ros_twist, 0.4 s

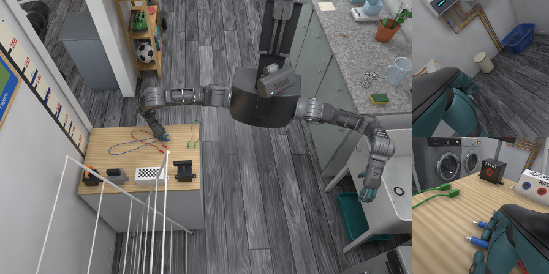R 110 -556 -2, -19 32 -93, 87 49 -1, 11, tips 18 28 106, 17 66 108, 6 43 74, -10 41 66. L 385 492 285, 0 0 -100, -100 0 0, 96, tips 15 12 123, 21 -106 124, 4 -106 125, -13 -107 122. Base. Camera 1053 -48 1524, -54 -14 -83, -22 98 -2

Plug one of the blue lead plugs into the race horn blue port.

right_twist: {linear: {x: -0.004, y: -0.001, z: -0.003}, angular: {x: 0.00, y: 0.00, z: 0.00}}
right_gripper: {position: 0.011}
right_thumb: {thumb_x: 0.000, thumb_y: 0.000, thumb_z: 0.000}
right_index: {index_x: 0.000, index_y: 0.000, index_z: 0.000}
right_middle: {middle_x: 0.000, middle_y: 0.000, middle_z: 0.000}
right_ring: {ring_x: 0.000, ring_y: 0.000, ring_z: 0.000}
left_twist: {linear: {x: 0.000, y: 0.000, z: 0.000}, angular: {x: 0.00, y: 0.00, z: 0.00}}
left_gripper: {position: 0.096}
left_thumb: {thumb_x: 0.000, thumb_y: 0.000, thumb_z: 0.000}
left_index: {index_x: 0.000, index_y: 0.000, index_z: 0.000}
left_middle: {middle_x: 0.000, middle_y: 0.000, middle_z: 0.000}
left_ring: {ring_x: 0.000, ring_y: 0.000, ring_z: 0.000}
cmd_vel: {linear: {x: 0.000, y: 0.000}, angular: {z: 0.000}}
